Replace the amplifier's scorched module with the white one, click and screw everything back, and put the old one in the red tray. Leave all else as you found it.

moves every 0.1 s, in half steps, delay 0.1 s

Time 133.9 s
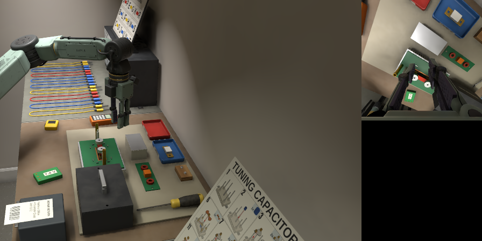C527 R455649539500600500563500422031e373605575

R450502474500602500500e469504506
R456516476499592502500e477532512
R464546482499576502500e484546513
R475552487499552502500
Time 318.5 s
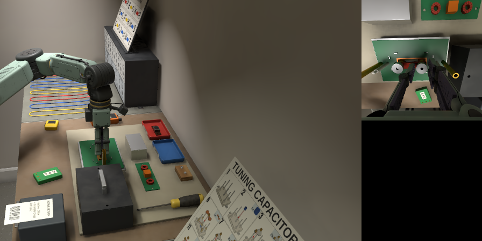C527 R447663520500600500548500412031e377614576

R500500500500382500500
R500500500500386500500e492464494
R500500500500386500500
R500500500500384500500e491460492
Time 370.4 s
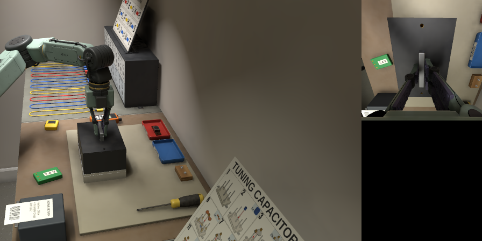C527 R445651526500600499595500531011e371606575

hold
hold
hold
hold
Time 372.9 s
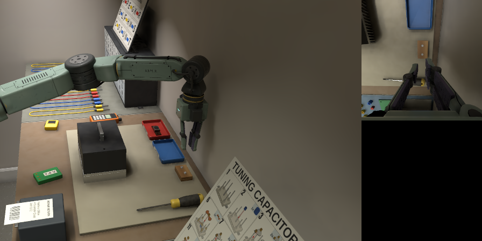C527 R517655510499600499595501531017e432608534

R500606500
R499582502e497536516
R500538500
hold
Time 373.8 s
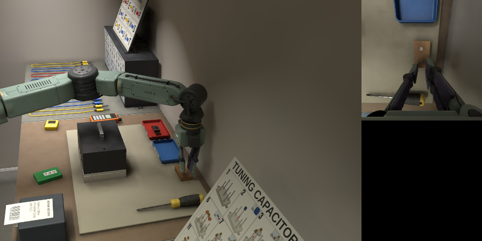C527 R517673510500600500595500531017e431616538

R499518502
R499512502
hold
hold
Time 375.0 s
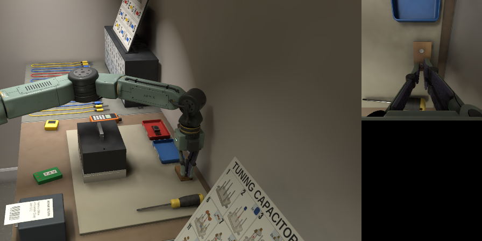C527 R517676510500600500595500531008e431618539

hold
R500480500
R500456500
R501428498e500460489
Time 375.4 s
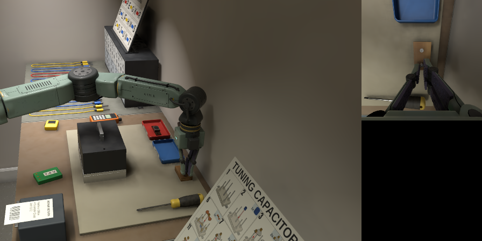C527 R517671510500600499595500531008e431616538

R500408500e501450483
R500398500e500452480
R497396501e501452478
R484404506e493452491
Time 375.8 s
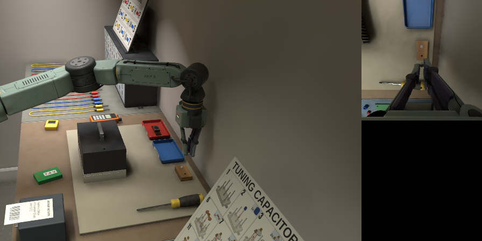C527 R517650510500600499595500531008e431605534

R468418514e477458514
R440454528e453472554
R418484539
R406500546
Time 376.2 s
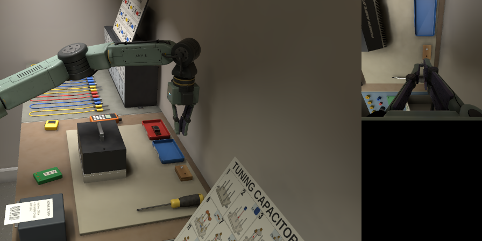C527 R507639514501600500595499531008e425599539

R404502546
R407502543e419494567
R405502544
R405502544
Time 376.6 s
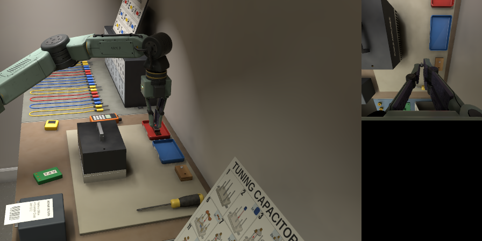C527 R484638525501600500595499531008e402598560

R407502543
R405502544e408502545
R405502544e407502538
R407502545e408506532
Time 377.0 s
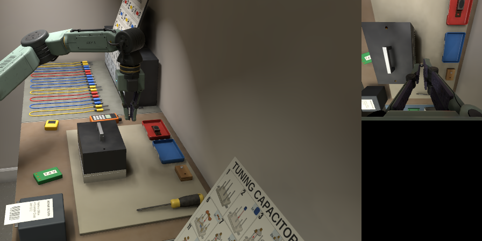C527 R463638535501600500595499531008e382598570

R407504545e406512527
R407508545e403518523
R413518539e403506512
R437544529e420496504
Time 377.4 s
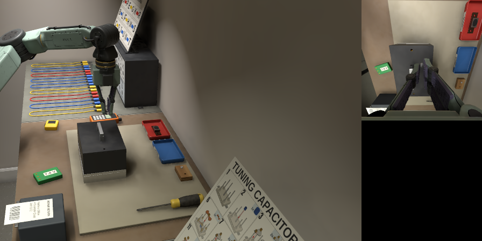C527 R443640544501600500595499531008e361601575

R465564515e453508503
R489546506
hold
hold
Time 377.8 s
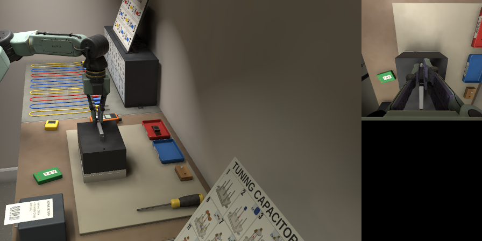C527 R439649546500600499595500531008e354602575

hold
R500504500502500501500
R498506499
R499508497
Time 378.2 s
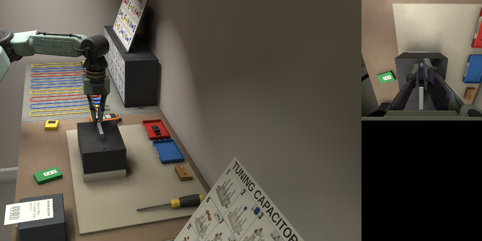C527 R439650546500600500595500530008e355602576

R500510500
hold
R500502500
hold
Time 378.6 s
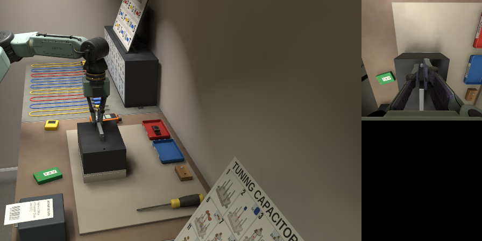C527 R439651546500600500595500531008e355603576

hold
hold
R500502500
hold
R500500500500500500509
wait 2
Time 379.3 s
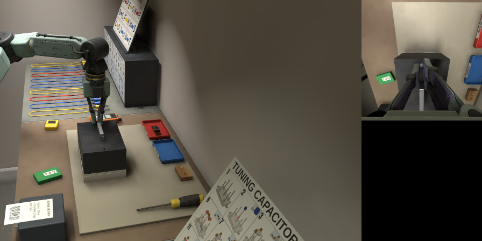C527 R439651546500600500595500531012e355603576

hold
R500494500
R508458497
R524426491e527460488
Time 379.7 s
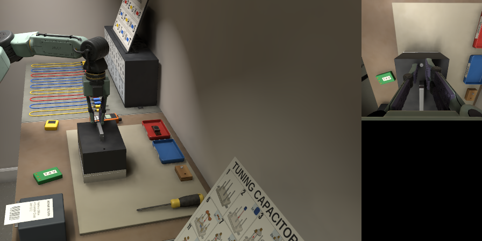C527 R439647545500600500595500531017e355602575

R555442478e561460485
R586474468e592476483
R601498463e603488479
R602502461e603492473
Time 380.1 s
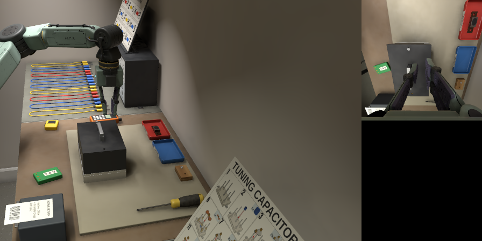C527 R453640540499600500595501531017e367596573

R602500461e601494468
R604500462e599498462
R604502462e595500456
R601502463e593504451
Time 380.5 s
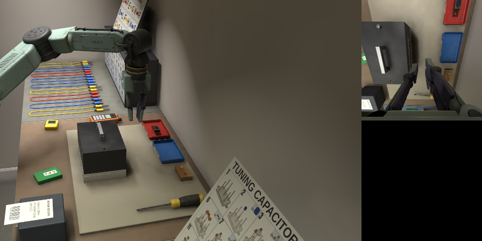C527 R478640531499600500595501531017e395595563

R604502462e593506442
R604502462e590506434
R605502463e589510425
R601508463e584516421
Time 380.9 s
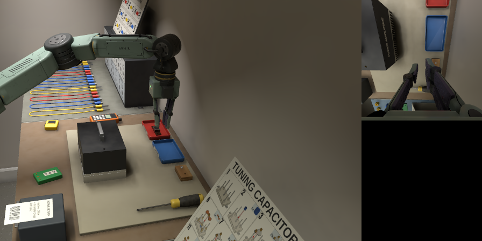C527 R500639523499600500595501531017e416596549

R586534468e571528433
R567566477e550538454
R535590489e521544492
R512606497e504548517
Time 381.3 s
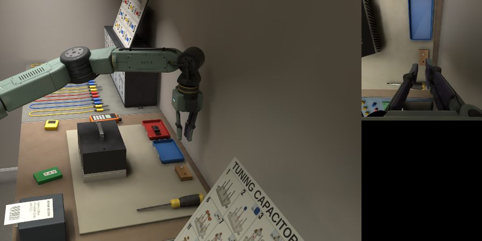C527 R514652518499600500595501531017e428604538

R501610503e495552526
R499602502e498550521
R500564500e497530512
hold
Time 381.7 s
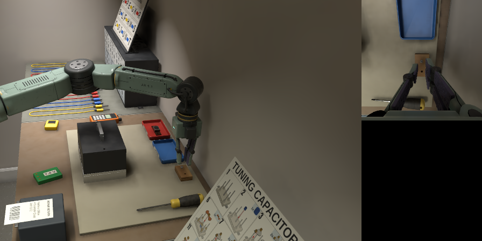C527 R515672518499600500595500531017e428613542

hold
hold
R500508500
R498516499
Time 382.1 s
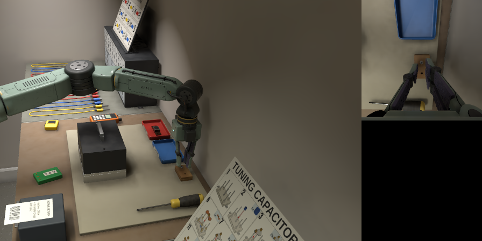C527 R515672518500600500595500531017e428614542

R497520501
R499518502
R500510500
hold
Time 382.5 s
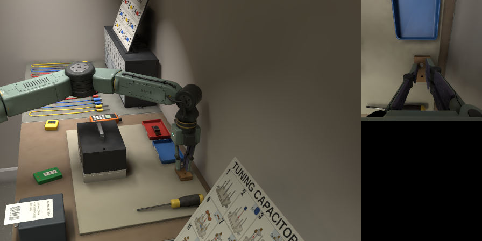C527 R514676518500600500595500531017e427615543

hold
R500502500498500499490
hold
hold
hold
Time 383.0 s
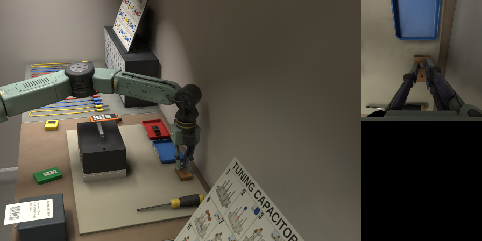C527 R514676518500600499595500531010e427616544

hold
hold
R500500500500500500497
hold
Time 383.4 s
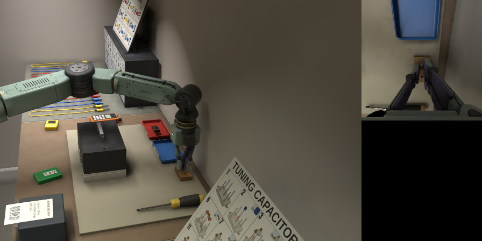C527 R514676518500600500595500531008e427616543

hold
hold
hold
R500480500
R500456500
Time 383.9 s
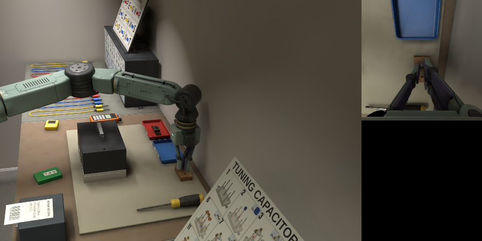C527 R514676518500600500595500531008e427615543

R501426498e501458487
R500406500
R502396501
R498396499
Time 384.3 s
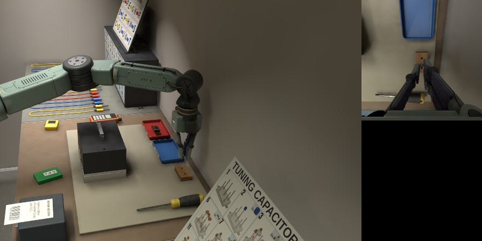C527 R514658518500600500595500531008e427606540

R483408495e491452490
R462420492e476452509
R433456488e454464541
R410486481
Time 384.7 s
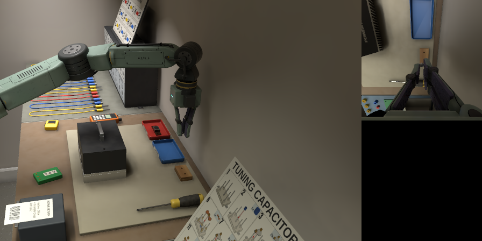C527 R509639517501600500595499531008e421596543

R398500478
R398502478e435486555
R397502477e434484548
R395500476e436486542
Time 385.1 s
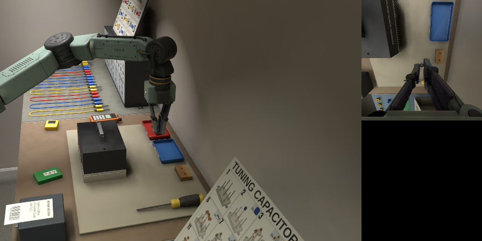C527 R490639513501600500595499531008e410594553

R399500476e441490535
R397502475e441492531
R397510477e442496529
R405520478e447502527
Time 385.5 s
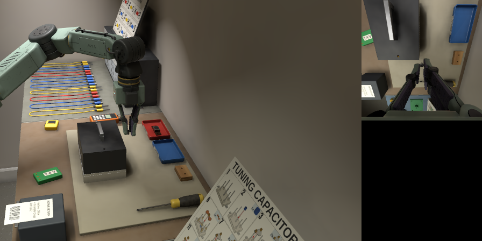C527 R464639507501600500595499531008e392591563

R433546484e466516522
R466564492e487524516
R488546497
hold
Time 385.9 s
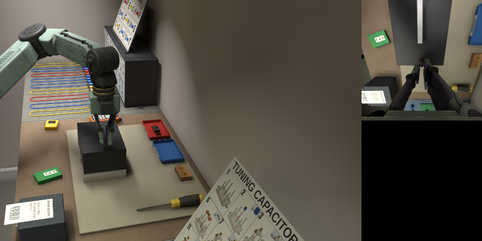C527 R452649504500600500595500531008e387594567

R498500499
hold
hold
R500504500
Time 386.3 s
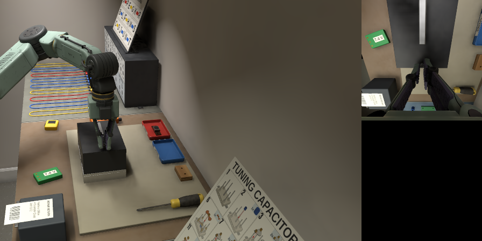C527 R452650504500600500595500531008e387594567

R501506498502500501500
R501508498
R500510500
hold
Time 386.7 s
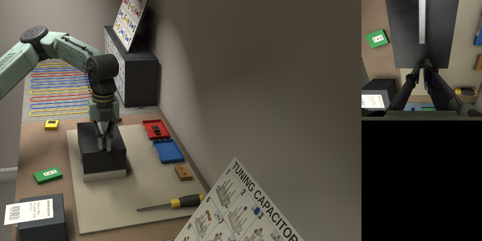C527 R452651503500600500595500531008e388595567

hold
hold
R500500500
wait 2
R500500500500500500509
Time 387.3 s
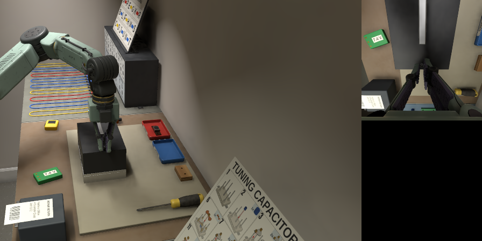C527 R452652503500600500595500531008e388595567

hold
hold
hold
R505496498500498500533
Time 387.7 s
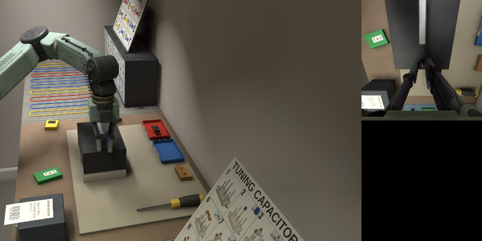C527 R452652503500600500595500531017e388595567

R526472490500484500500e530510491
R550450480500468500500e552500477
R574464471499452502500e564480458
R590486463500438500500e577490448
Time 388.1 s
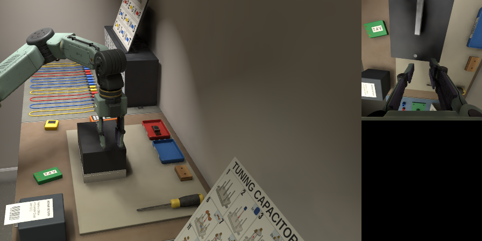C527 R460645501500600500589500546040e394595564

R596500459501434498500e584510447
R599502458501434498500e581504439
R598502460501434498500e571492433
R597500462501434498500e566492428
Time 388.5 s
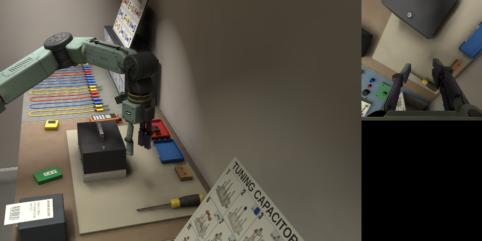C527 R483644491499600500551501586050e415594549

R600500460501434498500e564496423
R601506459501434498500e562502418
R596514459501436498500
R593526462502438496500
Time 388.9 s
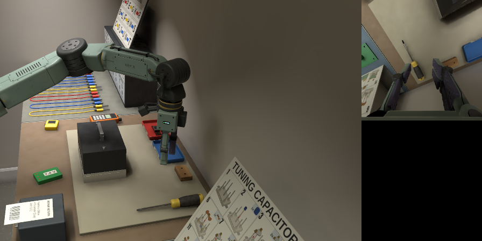C527 R504645482498600500504500600050e430595530

R582550468502446496500
R565574476500456496500
R541592485499474497500e522542475
R520596494501488498500
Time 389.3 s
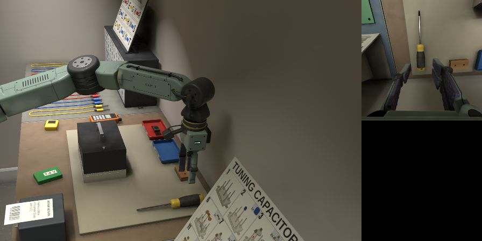C527 R518657477499600500474500596050e437602519

R505562498
R500522500
hold
R500500500
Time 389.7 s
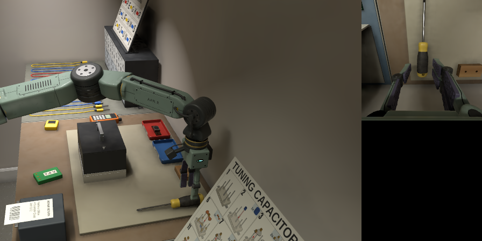C527 R519667477499600500471500596050e439607518

R500506500
R499526502498502499500
R499546506499506497500
R500552504
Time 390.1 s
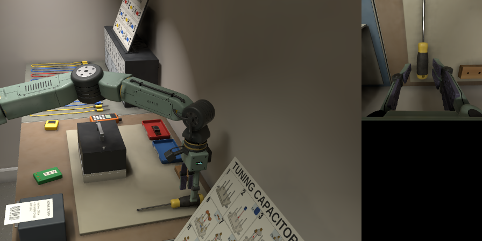C527 R519673477500600500473500596050e439610520

R499548502500502500500
R500526500
hold
hold
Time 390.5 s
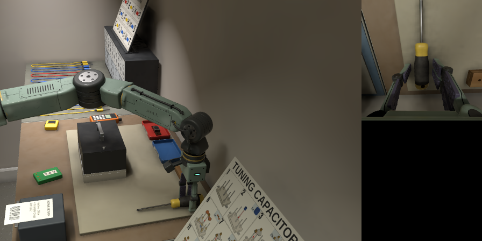C527 R519679477500600500474500597050e439613521

R500500500500500500473
R500500500
hold
hold
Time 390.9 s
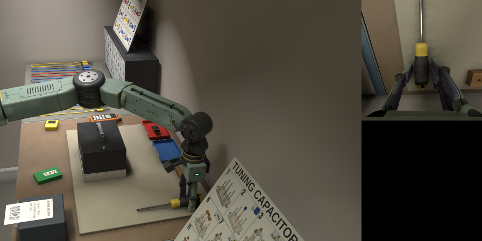C527 R519679477500600500474500597034e439613521

hold
hold
hold
hold
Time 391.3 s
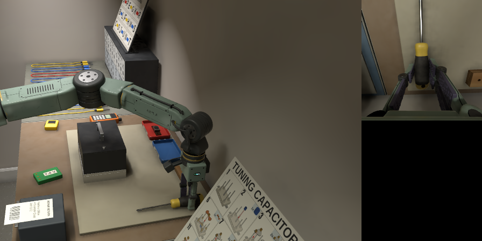C527 R519679477500600500474500597032e439613521

hold
hold
R496462498506500481500e480456526
R490422498510500461500e457418553
R479402498515500445500e442418569
